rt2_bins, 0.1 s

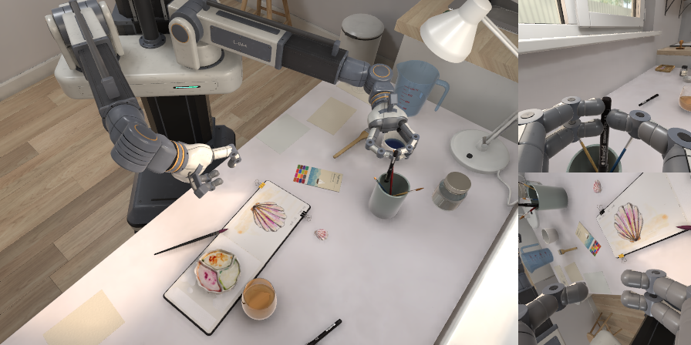R 593 259 957, -33 57 -75, 23 -72 -65, 31, tips 0 -25 130, 12 24 131, -12 23 131. L 569 650 950, 99 -4 -11, -6 -99 -13, 2, tips 0 11 129, 12 -8 130, -12 -8 130. Camera 1098 310 1623, -60 3 -80, 5 100 -1

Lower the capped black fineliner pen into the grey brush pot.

0 128 128 128 128 128 128 192 128 128 128 128 128 128 128 128 128 128 128 118 128 128 128 255 128 128 128 128 128 128 128 128 128
